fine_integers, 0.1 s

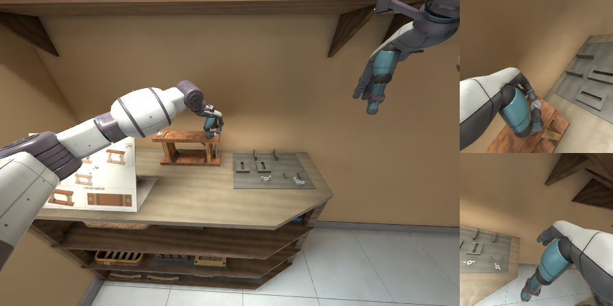R 737 -228 423, 0 0 -100, 98 -17 0, 119, tips 21 -14 152, 30 130 154, 6 130 155. L 873 275 169, 0 0 -100, -97 25 0, 11, tips 24 -35 133, 26 -78 135, 9 -55 81. Camera 227 23 546, 79 21 -58, 26 -97 0
73741,-22824,42283,-24050,-20200,-39,11900,2131,-1358,15191,2994,12958,15360,575,13027,15451,87309,27542,16942,19239,-24815,-9,1144,2433,-3498,13329,2643,-7850,13509,891,-5512,8124

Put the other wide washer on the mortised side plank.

73774,-22832,42286,-24049,-20201,-38,11900,2124,-1353,15192,2996,12954,15362,572,13023,15453,87307,27541,17142,19235,-24815,-41,1280,2435,-3412,13314,2653,-7952,13517,892,-5520,8122
